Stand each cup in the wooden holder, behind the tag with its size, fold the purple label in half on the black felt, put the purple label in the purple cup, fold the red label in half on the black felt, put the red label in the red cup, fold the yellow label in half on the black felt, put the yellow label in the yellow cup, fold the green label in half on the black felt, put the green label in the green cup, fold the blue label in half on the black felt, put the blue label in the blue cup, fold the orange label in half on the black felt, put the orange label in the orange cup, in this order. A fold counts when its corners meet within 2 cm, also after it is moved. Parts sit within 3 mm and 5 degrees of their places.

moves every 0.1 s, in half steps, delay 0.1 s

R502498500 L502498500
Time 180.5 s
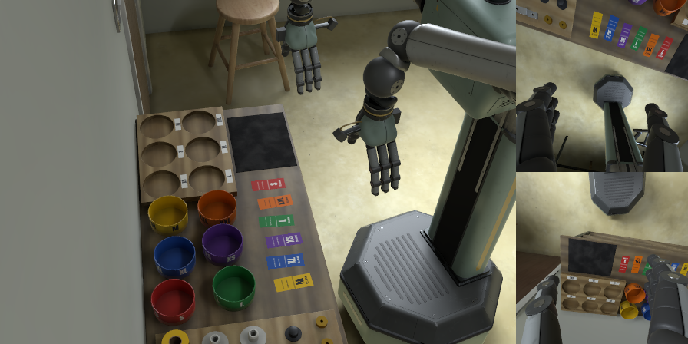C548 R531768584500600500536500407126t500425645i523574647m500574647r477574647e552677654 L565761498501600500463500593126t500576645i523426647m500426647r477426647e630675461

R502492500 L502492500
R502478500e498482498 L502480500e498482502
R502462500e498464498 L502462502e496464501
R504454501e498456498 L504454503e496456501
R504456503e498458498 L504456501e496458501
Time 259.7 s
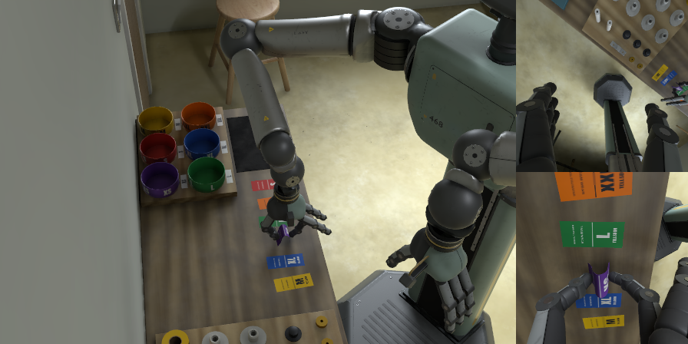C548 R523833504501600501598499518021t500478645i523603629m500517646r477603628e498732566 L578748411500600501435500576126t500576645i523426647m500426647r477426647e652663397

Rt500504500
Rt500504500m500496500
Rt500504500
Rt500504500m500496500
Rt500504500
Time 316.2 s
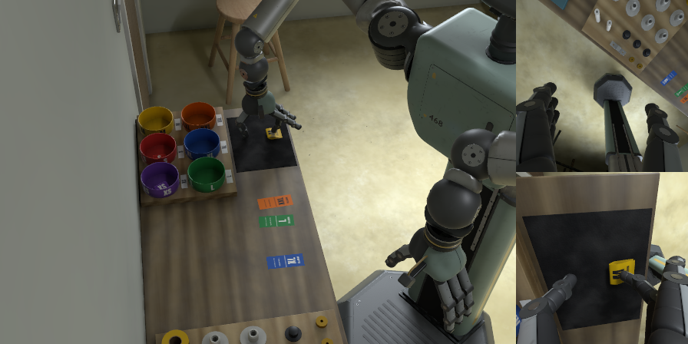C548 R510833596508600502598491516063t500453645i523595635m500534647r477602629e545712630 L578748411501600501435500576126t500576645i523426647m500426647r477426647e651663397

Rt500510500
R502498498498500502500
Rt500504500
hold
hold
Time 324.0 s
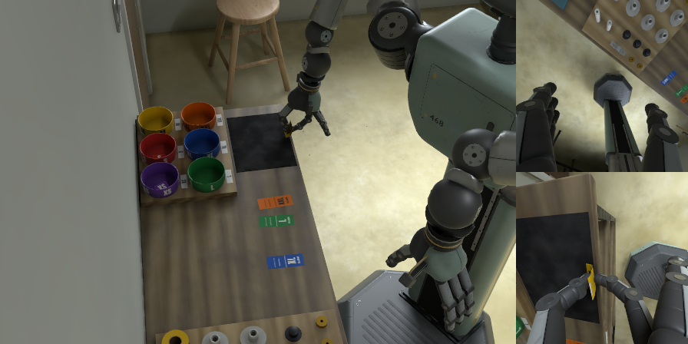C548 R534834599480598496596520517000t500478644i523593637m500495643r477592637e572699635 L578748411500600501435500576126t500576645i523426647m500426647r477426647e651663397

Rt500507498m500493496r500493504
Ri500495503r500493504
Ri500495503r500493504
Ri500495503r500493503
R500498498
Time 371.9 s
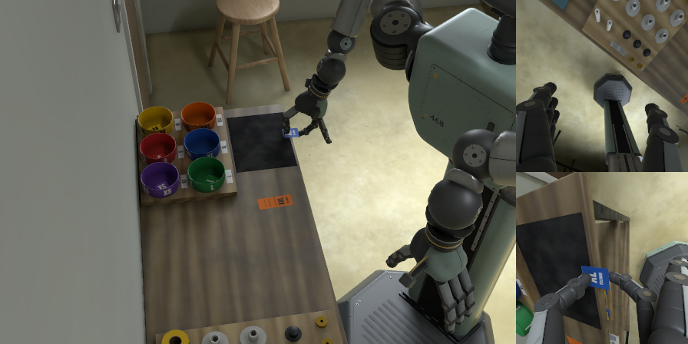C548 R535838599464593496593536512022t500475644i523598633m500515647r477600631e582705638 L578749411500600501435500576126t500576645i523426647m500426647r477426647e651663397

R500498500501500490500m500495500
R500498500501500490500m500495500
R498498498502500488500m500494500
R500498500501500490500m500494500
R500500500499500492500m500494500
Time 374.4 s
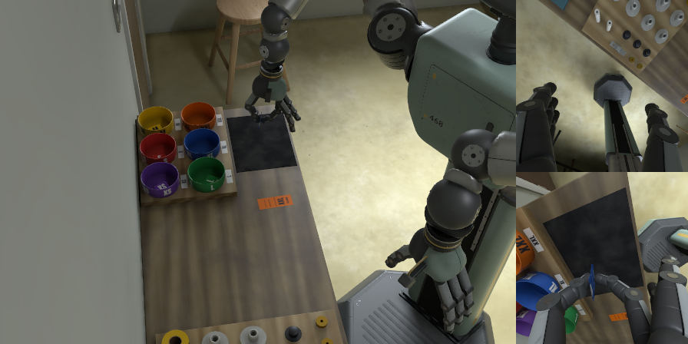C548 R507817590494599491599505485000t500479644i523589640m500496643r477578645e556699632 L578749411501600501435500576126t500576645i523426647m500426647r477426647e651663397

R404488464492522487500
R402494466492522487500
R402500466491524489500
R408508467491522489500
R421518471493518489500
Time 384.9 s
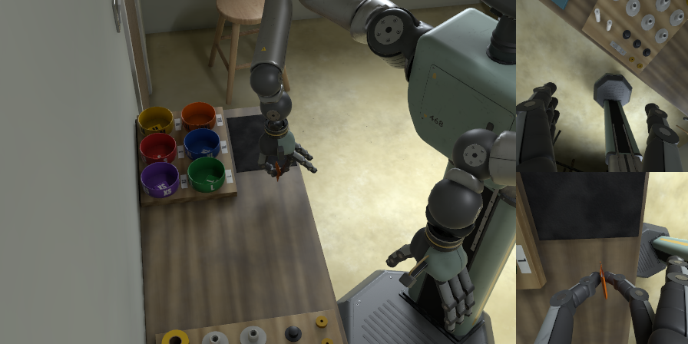C548 R520827557508600501598491519000t500491646i523592638m500508648r477592638e526719618 L579748411500600501435500576126t500576645i523426647m500426647r477426647e652663397

R503502607506502473500i500495503r500496503
R505502608506502473500i500494503r500495503
R505500608506504473500i500493504
R506502606506504475500r500499501
R503506597506502475500i500495502r500499501
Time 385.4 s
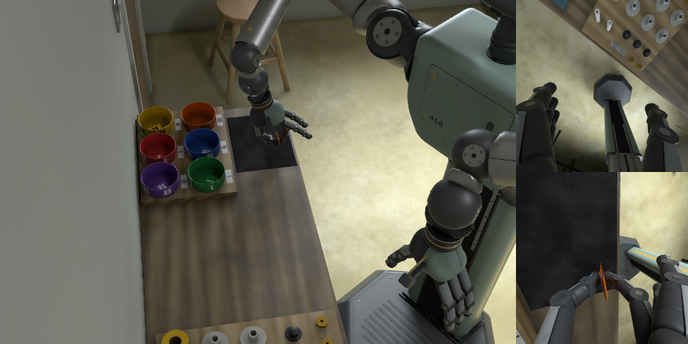C548 R521828583531595505594468516000t500491646i523583643m500508648r477585642e533711622 L578749411501600501435500576126t500576645i523426647m500426647r477426647e652663397

R496514572504500482500r500499500
R489522537501500492500i500497501r500502498
R486524514
R486516502
R492508499
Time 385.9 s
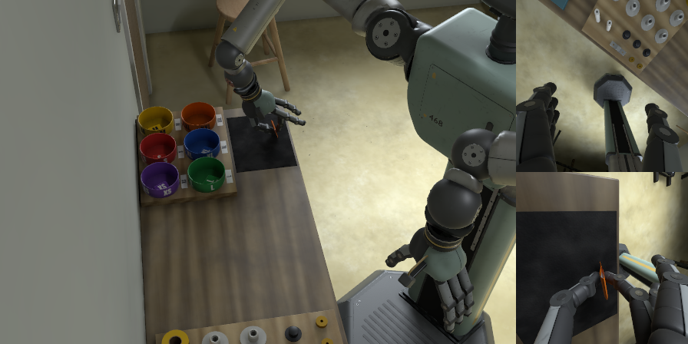C548 R518833597542591506590458515000t500491646i523578645m500508648r477583644e530714621 L578748411501600501435500576126t500576645i523426647m500426647r477426647e652663397

hold
hold
hold
R504498499
R508500499t500506497i500503499m500488494r500507496
R510498501t500491499i500513493m500505498r500514491
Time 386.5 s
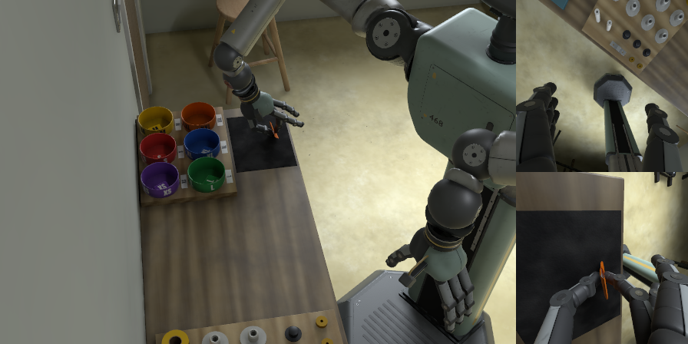C548 R518833597541591507590458514000t500491646i523579645m500508648r477584643e530714621 L578748411500600501435500576126t500576645i523426647m500426647r477426647e652663397

R508496501t500479499i500518490m500522498r500518487
R508496501t500475499i500516489m500527499
R506496501500500502500t500476500i500512491m500521500r500508493
R502498498499500510500t500478500i500508493
R496500497498500518500t500480500r500504496e524484515
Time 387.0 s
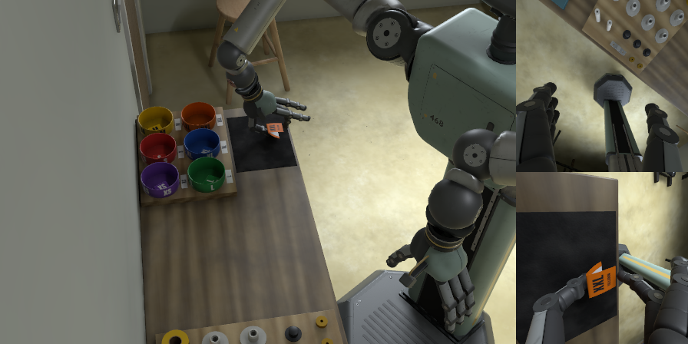C548 R519832597540591507590459514040t500474643i523599632m500532646r477599633e531713621 L578748411500600501435500576126t500576645i523426647m500426647r477426647e652663397

R490502499497500520500t500481501r500504496
R484504498497500520500t500483501r500506494
R478504495497500520500r500504496
R475502494497500522500
R475502494495500520500t500491501
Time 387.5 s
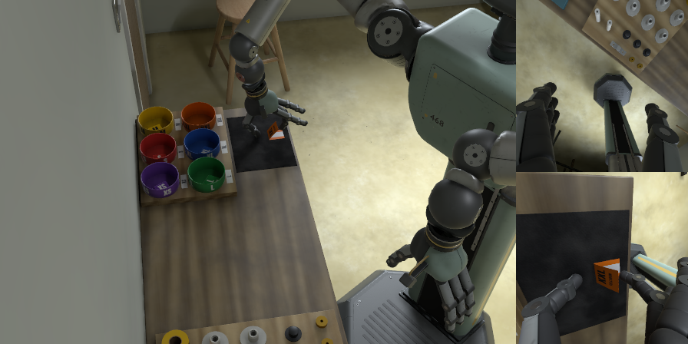C548 R515833596523597504596477515056t500460644i523602629m500534646r477598633e537708624 L578748411500600501435500576126t500576645i523426647m500426647r477426647e651663397

R476502497496500518500t500495501
R484500498497500520500t500499501
R492498497497500520500t500502501r500504496
R498496498498500514500t500508501
Rt500510500
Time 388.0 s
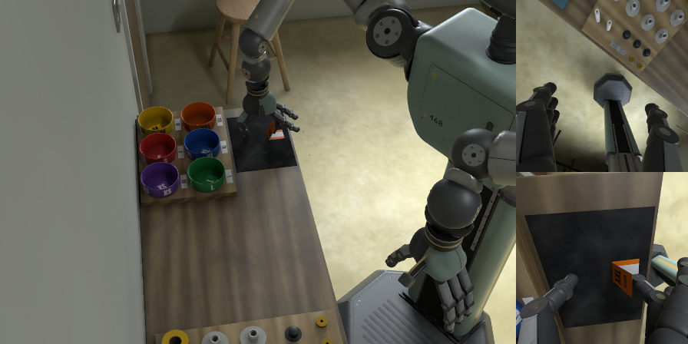C548 R510833595506600501599494516061t500455645i523602629m500534646r477598633e541704626 L578748411501600501435500576126t500576645i523426647m500426647r477426647e652663397

R502498500
Rr500504496
R506498501t500501500m500499500r500505495
R520492503500500498500t500503500m500495500
R537486507t500506500
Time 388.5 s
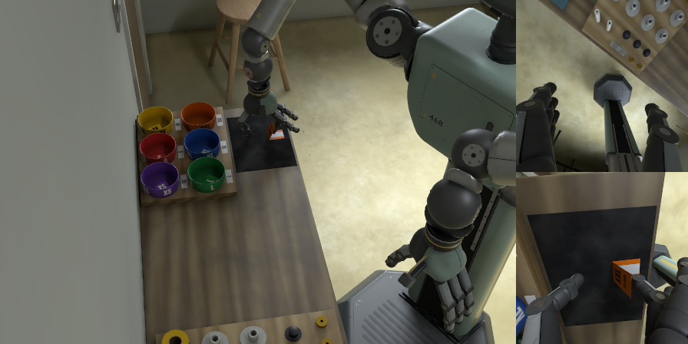C548 R510833596505600501599495516052t500463645i523602629m500533646r477598634e542703627 L578748411501600501435500576126t500576645i523426647m500426647r477426647e652663397

R550484507498498498500t500506500m500495500
R551488509499498496500t500505500m500495500
R541500508t500505500m500496500
R530512504t500502500m500499500
R516518502500500498500t500504499i500499501m500495499r500504497
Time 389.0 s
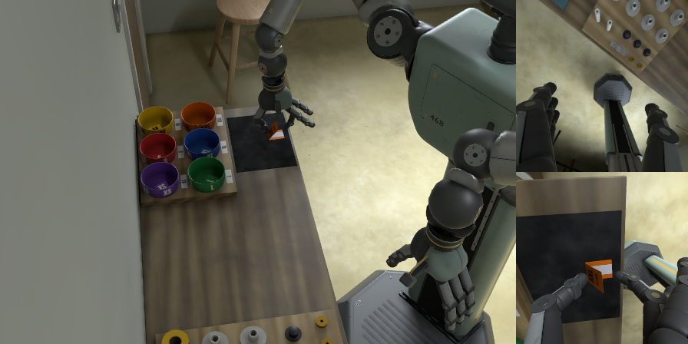C548 R521831598508600501598492517038t500470645i523602629m500526646r477598633e546698628 L579748411500600501435500576126t500576645i523426647m500426647r477426647e652663397

R506518501t500502500i500501500m500499500r500505496
R500512500t500502500m500498500
R502508500t500504500i500498502m500494499r500500499
Rt500507499i500494505m500488497r500496503
R506506501t500499501i500499500m500502501r500502498
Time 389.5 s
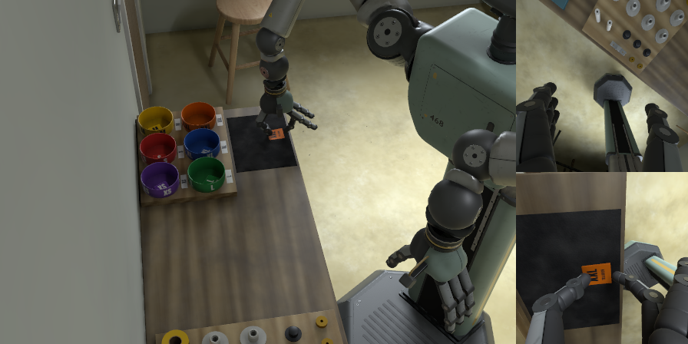C548 R522834598507600501598493517029t500474644i523602630m500521646r477600632e545700627 L578749411500600501435500576126t500576645i523426647m500426647r477426647e651663397

R506500501i500502498r500504496
R506492501r500508493
R504486501t500498501r500504496
R500484500r500504496
Rr500503497
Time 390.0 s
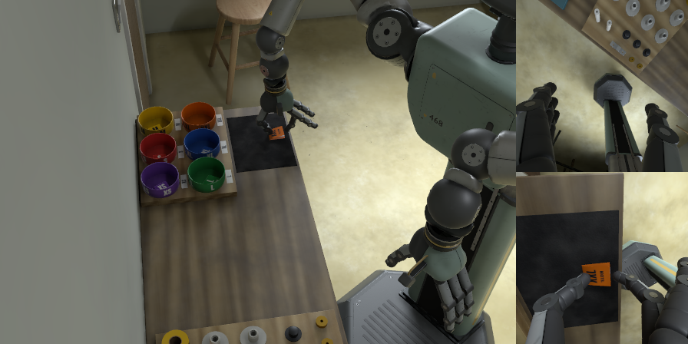C548 R522832598508600501598492517034t500473645i523603629m500524647r477599632e546698627 L578748411501600501435500576126t500576645i523426647m500426647r477426647e651663397

R502496498t500501500
hold
hold
R502498500
hold
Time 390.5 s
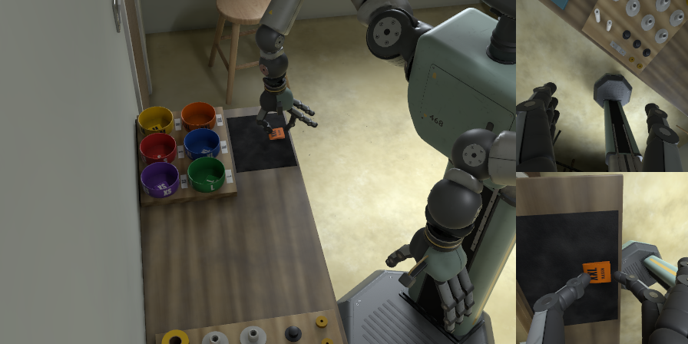C548 R522832598508600501598491517033t500474645i523603629m500525647r477600631e546698627 L578748411501600501435500576126t500576645i523426647m500426647r477426647e652663397

R504498501
R510504501
R514508500502498502500
R512508500
R506504499
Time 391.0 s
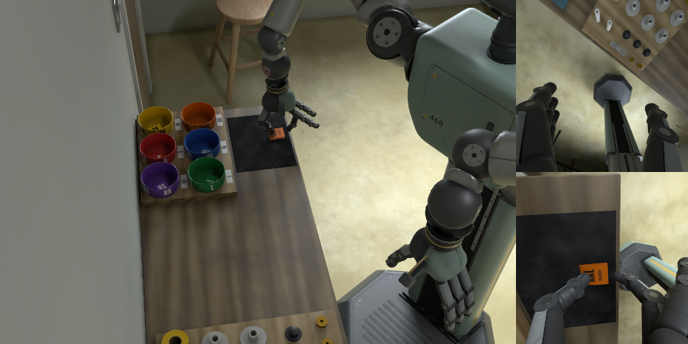C548 R523833598508600502598492517033t500474645i523603629m500525647r477600631e546698627 L578748411501600501435500576126t500576645i523426647m500426647r477426647e652663397

R502502500
R504502501
R514504502499502504500
R524506503499502506500t500499500
R536506505499500510500
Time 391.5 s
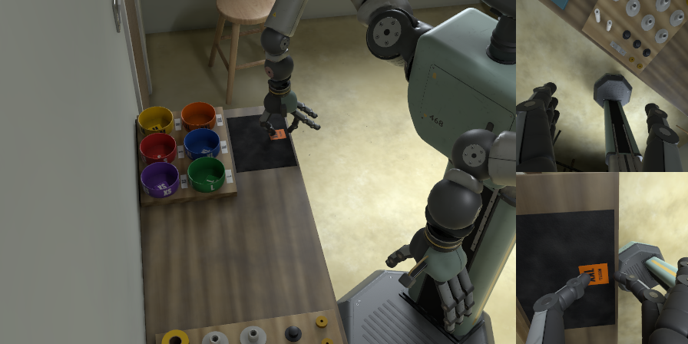C548 R525834598505600501598495517034t500473645i523603629m500525647r477600631e546698627 L578748411501600501435500576126t500576645i523426647m500426647r477426647e652663397

R543506508498500514500
R543508508496500518500
R541510508495500522500t500502500
R532512504495500523500t500503500
R524512503496500526500
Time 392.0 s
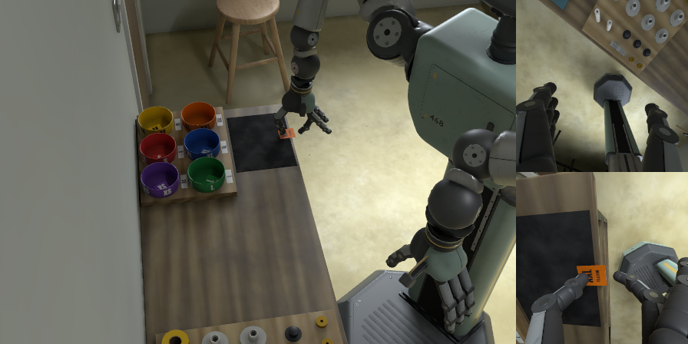C548 R533836599488599498598512517036t500471645i523603629m500525647r477600631e553694629 L578748411500600501435500576126t500576645i523426647m500426647r477426647e651663397

R518510502496500526500t500505500
R514510504495500523500t500505499
R510508503495500522500t500506499
R508508501498500518500
R506504501499500510500
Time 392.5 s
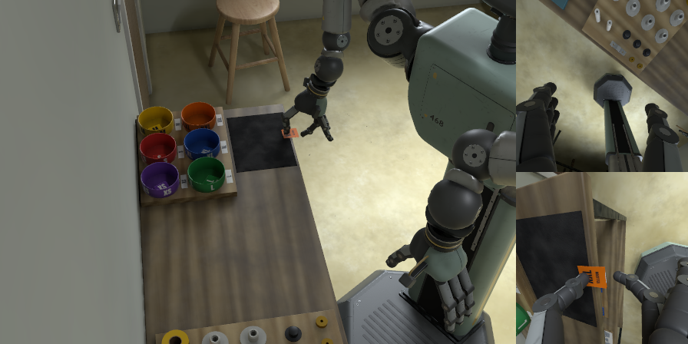C548 R535838600464593494592536516035t500472645i523603629m500525647r477601631e556699632 L578748411500600501435500576126t500576645i523426647m500426647r477426647e651663397

Rt500505499
Rt500505499
hold
R504502503t500502500m500497500r500502498
Rt500501500m500494500
R503504505t500499500e486502496
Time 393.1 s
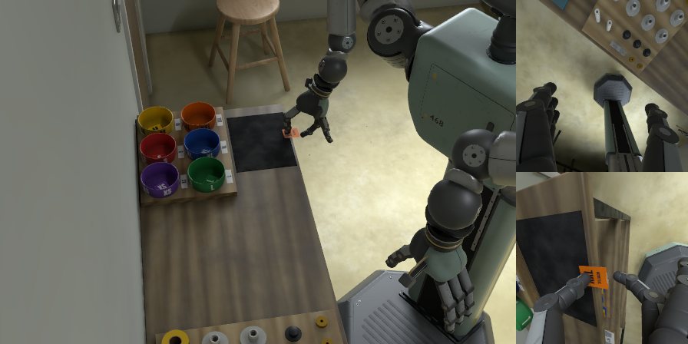C548 R535838600463593493591537516033t500474645i523603629m500524647r477600631e557700632 L578749411501600501435500576126t500576645i523426647m500426647r477426647e651663397

R502504502m500494500e477504493
R500502500m500494500e479502493
R498502500m500494499e481502493
R498500500m500494499e483498494
R498500500502500498500m500494500e483496494
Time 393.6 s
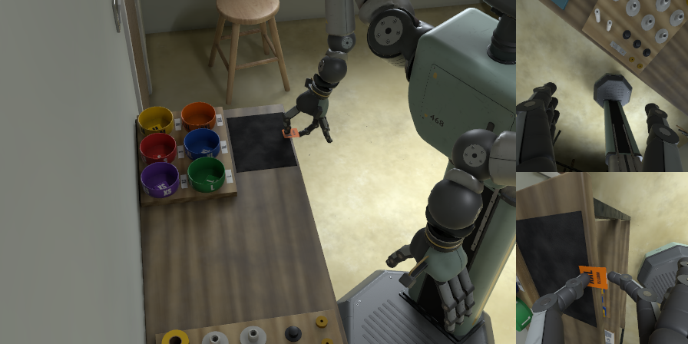C548 R535838600463593494591537516024t500473644i523603629m500515647r477600632e553700631 L578748411500600501435500576126t500576645i523426647m500426647r477426647e651663397

R498500500503500494500e485494492
R498498500501500492500m500495500e491488493
R498498500501500490500m500494500
R498498498502500488500
R500498500502500488500m500495500
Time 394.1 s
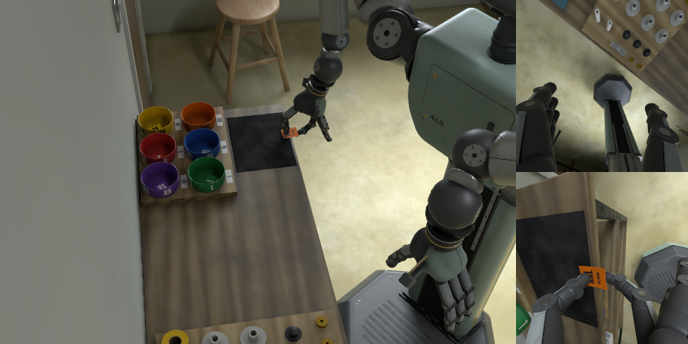C548 R534837600469595495594531516016t500473644i523603629m500507647r477600632e550696629 L578748411500600501435500576126t500576645i523426647m500426647r477426647e651663397

R500498500501500490500m500494500
R500498500501500492500t500502500i500499501m500495498
R500498500501500492500t500507499i500496504m500491495r500500499
R500498500501500492500t500510498i500494505m500489493r500496503
R502496500i500494505m500491495r500494505
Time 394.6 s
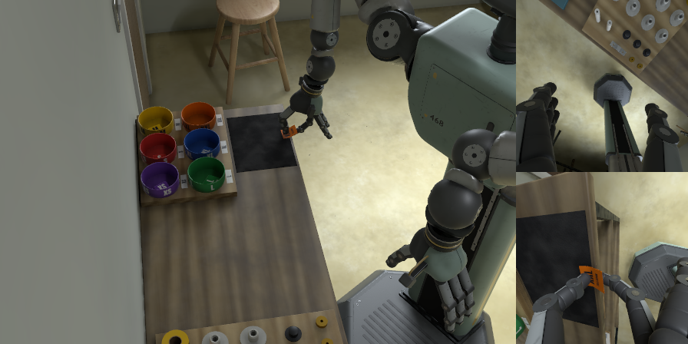C548 R534836599476597496596524516004t500475644i523601631m500497644r477598633e550694628 L578748411500600501435500576126t500576645i523426647m500426647r477426647e651663397

R504494501501500496500i500494505r500495504
R504490501i500494505m500495498r500497502
R504486501502500498500i500493505r500497502
Rt500506498
R502496500500500498500t500507498r500497502
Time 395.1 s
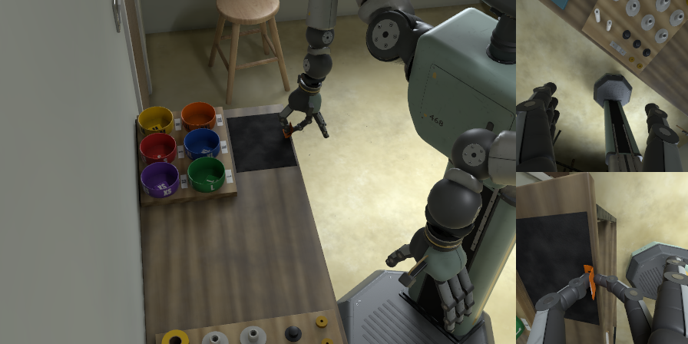C548 R534834600479598497596521517000t500478644i523591639m500495643r477590639e551691627 L578748411500600501435500576126t500576645i523426647m500426647r477426647e651663397

Ri500496503
Ri500495503
R502494498i500497502m500494497
R498474500498504498500i500500499
R488456500497508495500i500499500
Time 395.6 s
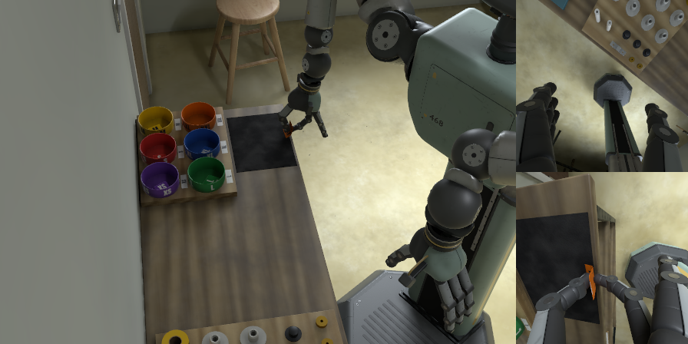C548 R534834600480598497596520517000t500478644i523585642m500495643r477587641e551691627 L578748411501600501435500576126t500576645i523426647m500426647r477426647e651663397

R457448504495516493500i500498501
R428448506491522489500i500495502
R410450510492524485500
R404454509492526485500i500496502
R402462509490526486500i500496502e482510498
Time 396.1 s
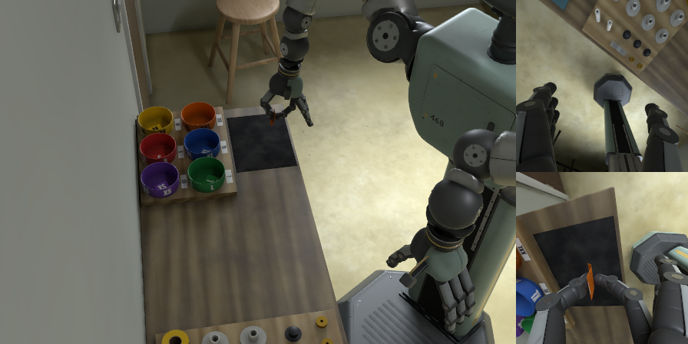C548 R520821601487599494599513500000t500478644i523581644m500495643r477587641e554681624 L578748411500600501435500576126t500576645i523426647m500426647r477426647e651663397

R400468508490526486500e472526500
R398478510492526487500
R396486510492526487500
R394494508492524487500
R396500508492524487500
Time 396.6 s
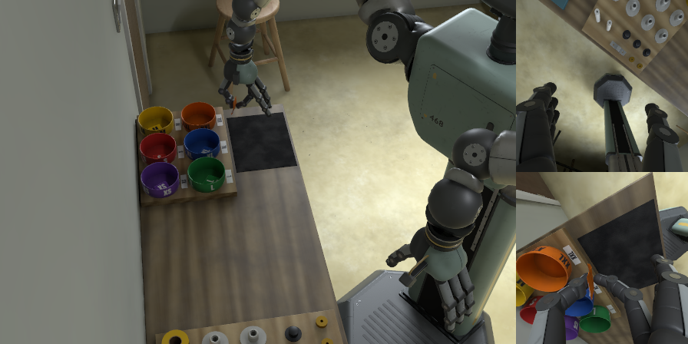C548 R489814603499599486596497473000t500478644i523578645m500495643r477587641e542691622 L578748411500600501435500576126t500576645i523426647m500426647r477426647e652663397

R402508509491524489500
R414518508493522491500
R447536507497512494500
R477548503
R496548501
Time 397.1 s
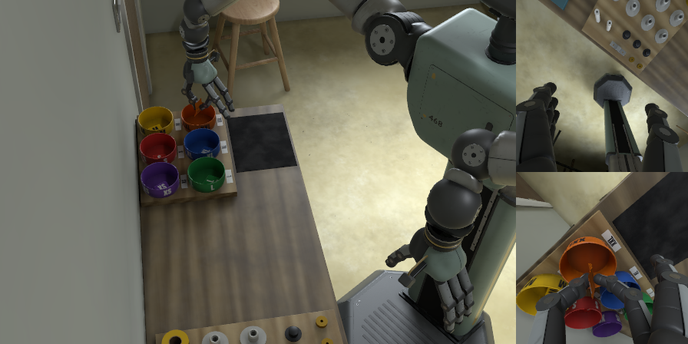C548 R467821605507598480589485458000t500478644i523577645m500495643r477587641e527710618 L578748411501600501435500576126t500576645i523426647m500426647r477426647e652663397

R500538500
R502522500
hold
hold
hold
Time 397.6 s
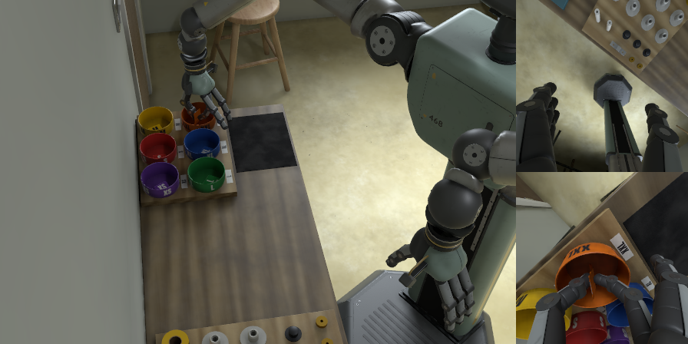C548 R467828605506598480590486458000t500478644i523577645m500495643r477587641e526714617 L578748411500600501435500576126t500576645i523426647m500426647r477426647e652663397

hold
hold
hold
R504496499
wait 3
R502496500500502500500t500506498i500503499m500497498r500501499
R502494502t500504500i500512493m500508502r500507495
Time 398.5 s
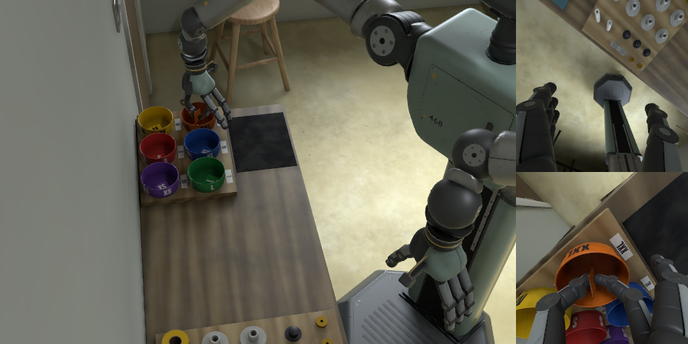C548 R467827605506598480590486458000t500478644i523578645m500495643r477587641e526713617 L578748411501600501435500576126t500576645i523426647m500426647r477426647e652663397

R504486501t500501500i500519488m500520503r500512491
R506478501t500499501i500515490m500523503r500513490
R506472499i500512491m500518502
R508468499i500507494r500505495
R508466497
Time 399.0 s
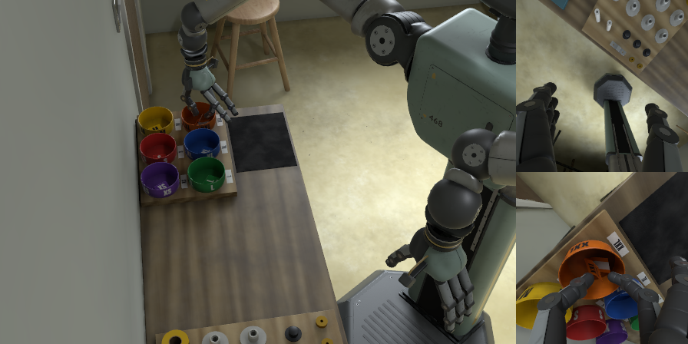C548 R467822605506598480589486457022t500479645i523598632m500519646r477601631e528709618 L578748411501600501435500576126t500576645i523426647m500426647r477426647e652663397

R508466497i500502499
R506470497
R504474499i500501500
Ri500502499
R502494500
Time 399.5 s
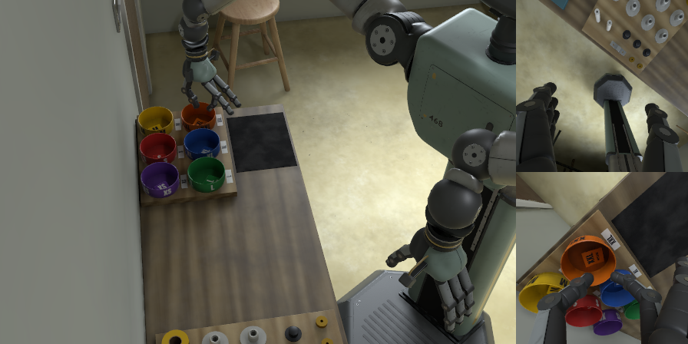C548 R468816604506598480589486457024t500478645i523602630m500520646r477602629e530704619 L578748411500600501435500576126t500576645i523426647m500426647r477426647e652663397

hold
R504498501
R506496499500500502500t500498500m500502500
R510480501501500504500t500494500m500505500
R518462504503502506500t500491500m500508500
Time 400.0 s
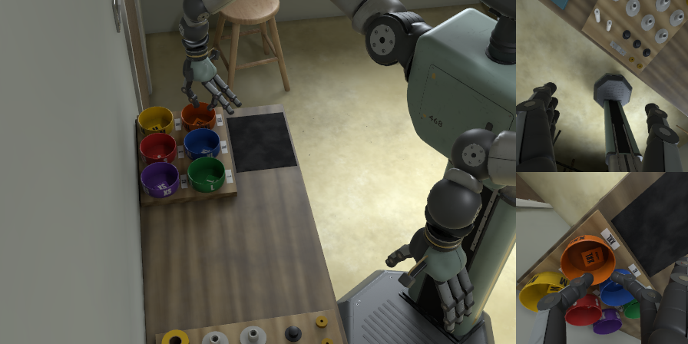C548 R468814604505598481589487457028t500477645i523602630m500522646r477602629e531702619 L578748411501600501435500576126t500576645i523426647m500426647r477426647e652663397

R535446507505502509500t500489500m500511500
R549438509505502511500t500488500m500512500
R565442513505502511500t500490500m500510500e576436521
R574450516507502511500m500506500e584442520
R576458517505500511500
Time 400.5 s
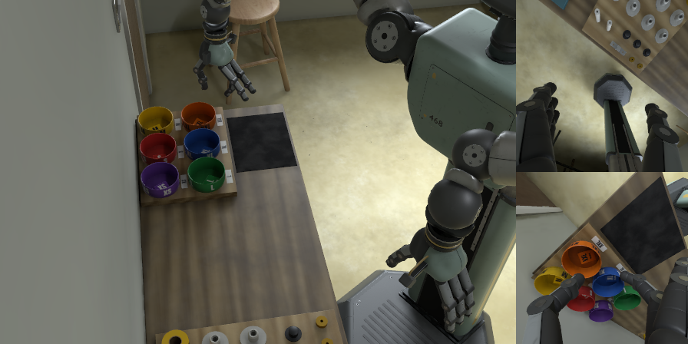C548 R480801607496599485589497455054t500464645i523602630m500536647r477602629e544689623 L578748411501600501435500576126t500576645i523426647m500426647r477426647e652663397

R570466516505500509500
R555474512503502508500
R539480507503502506500
R522490503502500502500
R508496501
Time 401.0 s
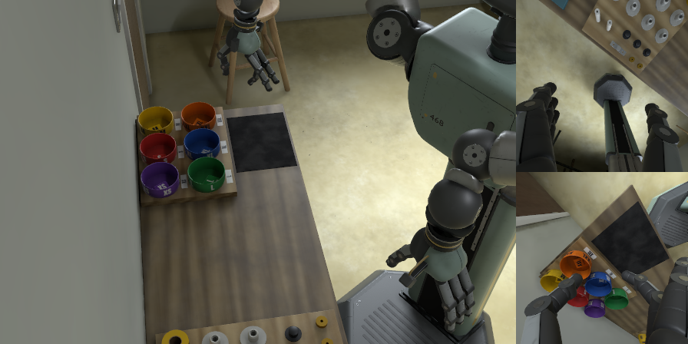C548 R494794610488599489589506454058t500461645i523602630m500537646r477602629e563678625 L578748411501600501435500576126t500576645i523426647m500426647r477426647e651663397

hold
hold
hold
hold
hold
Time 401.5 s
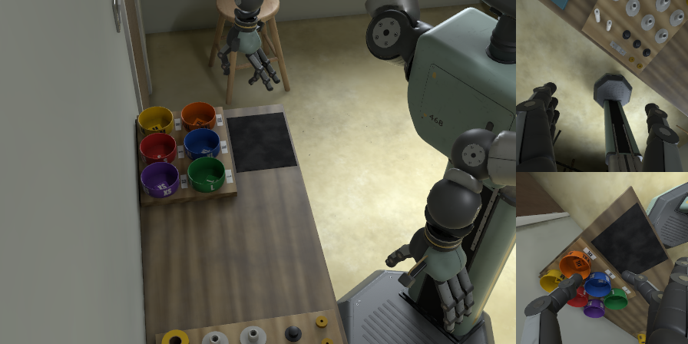C548 R494794610488599489589505454058t500461645i523602630m500537646r477602629e564677625 L578748411501600501435500576126t500576645i523426647m500426647r477426647e651663397

hold
hold
hold
hold
hold
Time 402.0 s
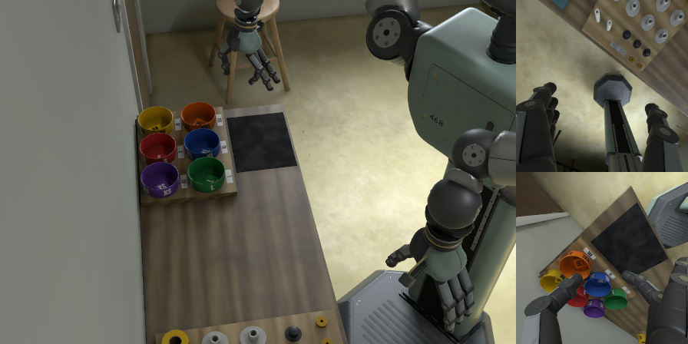C548 R494794610488599489589505454058t500461645i523602630m500537646r477602629e564677625 L578748411501600501435500576126t500576645i523426647m500426647r477426647e651663397

hold
hold
hold
hold
hold
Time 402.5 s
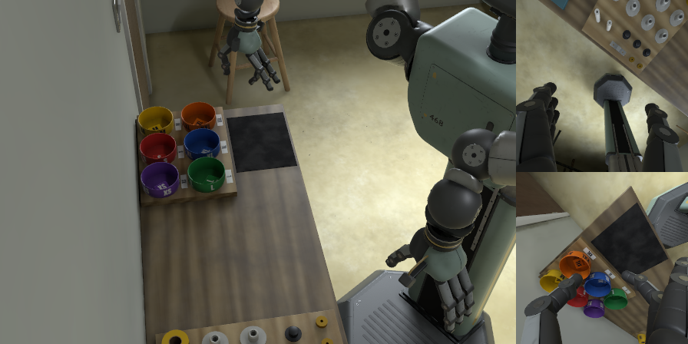C548 R494794610488599489589505454058t500461645i523602630m500537646r477602629e564677625 L578748411501600501435500576126t500576645i523426647m500426647r477426647e651663397

done
